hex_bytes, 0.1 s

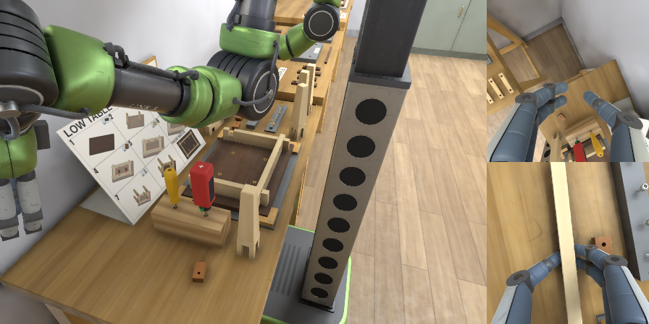R -70 626 1149, 20 94 28, 90 -7 -42, 13, tips 0 -16 145, 12 15 146, -12 15 146. L -281 298 262, -21 97 -13, -63 -3 78, 24, tips 0 32 145, 12 -8 146, -12 -8 146. Base. Camera 1413, 0 61 79, 100 0 0

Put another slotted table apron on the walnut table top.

800800800800800800FFF800800800800800800800800800800800800800800800D0E800800800800800800800800800800800800
